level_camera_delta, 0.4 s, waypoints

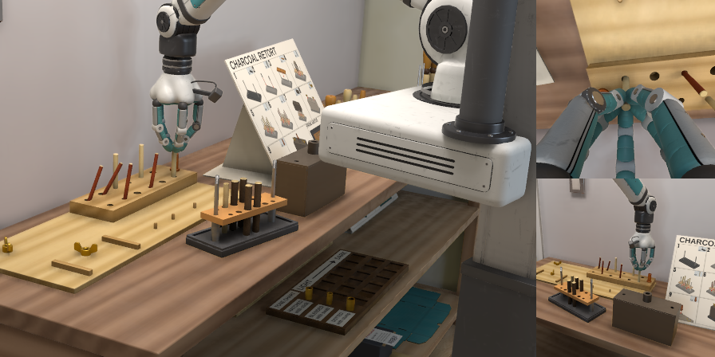R -165 476 1782, 0 100 1, -100 0 -6, 7, tips 0 -11 148, 11 -4 148, 7 10 148, -7 9 148, -13 -4 147. Base. Camera 580, 2 29 96, 100 -6 0

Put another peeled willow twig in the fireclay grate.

R500493500500500500493t500507497i491503495m494492495r506492495l508502496 B500500500
